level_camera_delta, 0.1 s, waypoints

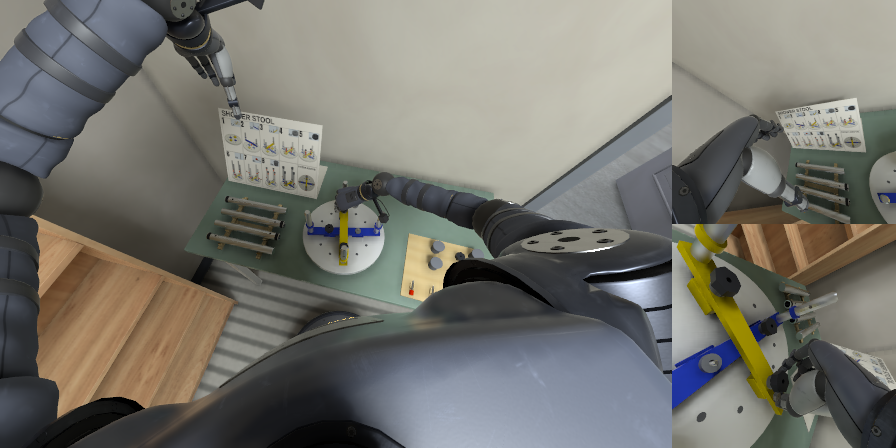R 31 734 461, -9 93 36, -97 0 -25, 14, tips 11 27 124, 19 67 126, 7 45 69, -10 40 63, -22 41 56. L -211 280 447, 0 100 0, 34 0 -94, 96, tips 15 12 123, 21 -106 124, 4 -106 125, -13 -107 122, -28 -104 102. Base. Head -20 62. Camera 820, 0 88 47, 100 0 0

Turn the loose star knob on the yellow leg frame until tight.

R500500499500500501486t507498500i496500499m500500499r500500500l500500499 L500500500 B500500500 E501500
